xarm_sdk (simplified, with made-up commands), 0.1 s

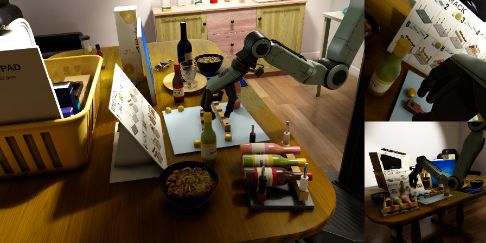R 663 -116 138, 1 0 -100, 89 -46 1, 30, tips 20 32 149, 31 80 150, 8 81 150, -13 48 80. Base. Camera 1233 747 666, -39 -79 -47, -88 47 -6
arm.set_servo_cartesian([662.8, -116.0, 137.8, 179.6, 0.0, 62.7])
arm.set_gripper_position(218)
arm.move_thumb(19.7, 32.1, 149.2)
arm.move_index(30.9, 80.3, 150.0)
arm.move_middle(8.0, 81.1, 150.2)
arm.move_ring(-13.5, 48.4, 79.8)
base.move(0.0, 0.0, 0.0)

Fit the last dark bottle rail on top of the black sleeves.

arm.set_servo_cartesian([668.5, -164.8, 119.7, 179.3, 0.1, 62.6])
arm.move_thumb(19.9, 32.0, 149.1)
arm.move_index(30.9, 80.4, 150.0)
arm.move_ring(-13.5, 48.8, 79.8)
base.move(-0.1, 0.0, 0.0)
